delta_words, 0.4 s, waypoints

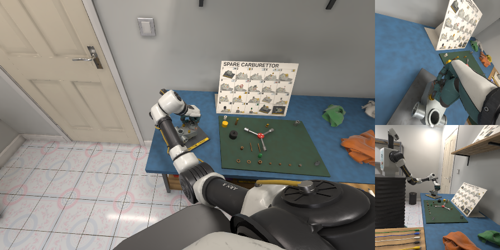R 14 596 529, -1 100 0, 82 1 57, 2, tips 17 34 106, 19 59 108, 6 43 70, -9 40 62, -21 39 56. Base. Head -26 49. Camera 694, 0 76 65, 100 0 0

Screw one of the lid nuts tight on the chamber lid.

R right 2 away 2 ccw 30 close 2t500502501i500495499m500500504r499500504l500500504 B500500500 E501500
